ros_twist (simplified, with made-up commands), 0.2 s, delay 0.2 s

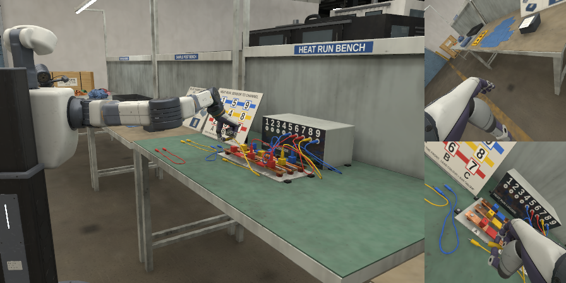R 230 -717 918, -1 2 -100, 55 -83 -2, 1, tips 18 35 106, 19 57 108, 6 44 65, -10 42 58, -22 41 52. L 582 128 1003, 0 0 -100, -100 0 0, 96, tips 15 12 123, 21 -106 124, 4 -106 125, -13 -107 122, -28 -104 102. Base. Camera -1149 -610 1252, 97 -3 -23, -3 -100 0

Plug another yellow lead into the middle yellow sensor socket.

right_twist: {linear: {x: -0.018, y: -0.148, z: 0.036}, angular: {x: -0.57, y: 0.91, z: -0.07}}
right_gripper: {position: 0.000}
right_thumb: {thumb_x: 0.001, thumb_y: 0.005, thumb_z: 0.000}
right_index: {index_x: 0.002, index_y: -0.005, index_z: -0.003}
right_middle: {middle_x: 0.000, middle_y: 0.002, middle_z: -0.005}
right_ring: {ring_x: 0.000, ring_y: 0.000, ring_z: 0.000}
right_little: {little_x: -0.001, little_y: 0.002, little_z: -0.005}
left_twist: {linear: {x: 0.000, y: 0.000, z: 0.000}, angular: {x: 0.00, y: 0.00, z: 0.00}}
left_gripper: {position: 0.096}
left_thumb: {thumb_x: 0.000, thumb_y: 0.000, thumb_z: 0.000}
left_index: {index_x: 0.000, index_y: 0.000, index_z: 0.000}
left_middle: {middle_x: 0.000, middle_y: 0.000, middle_z: 0.000}
left_ring: {ring_x: 0.000, ring_y: 0.000, ring_z: 0.000}
left_little: {little_x: 0.000, little_y: 0.000, little_z: 0.000}
cmd_vel: {linear: {x: 0.000, y: 0.000}, angular: {z: 0.00}}
